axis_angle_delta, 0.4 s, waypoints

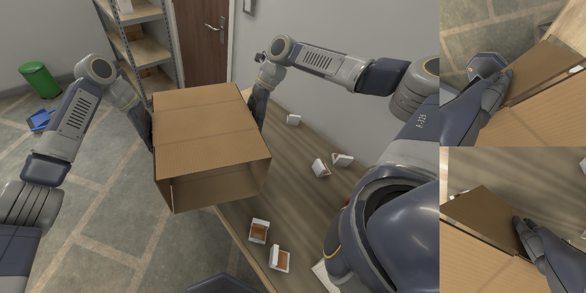R 530 -220 259, 3 91 -41, -20 -40 -89, 29, tips 56 104 74, 27 143 97, 4 154 102, -18 144 99, -40 123 85. L 552 -43 259, -17 -90 -41, 11 -43 89, 29, tips 55 -104 74, 27 -143 97, 4 -153 102, -18 -145 97, -40 -123 86. Base. Head -20 50. Camera 108 -27 679, 60 -22 -77, -34 -94 0

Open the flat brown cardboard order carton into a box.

right position: 0.0 0.5 0.2; rotation: 0.98 -0.16 -0.09 1.6; gripper: 2.5; thumb: 0.0 0.0 0.0; index: -0.1 -0.2 0.3; middle: 0.0 -0.6 0.5; ring: 0.0 -0.1 0.1; little: 0.0 0.0 -0.1
left position: -0.3 -0.5 0.2; rotation: -1.00 0.04 -0.01 1.5; gripper: 1.4; index: -0.1 0.2 0.2; middle: 0.0 0.7 0.8; ring: 0.0 0.3 0.3; little: 0.0 0.0 0.0
base: 0.2 0.4 -0.8
head: -0.1 0.0
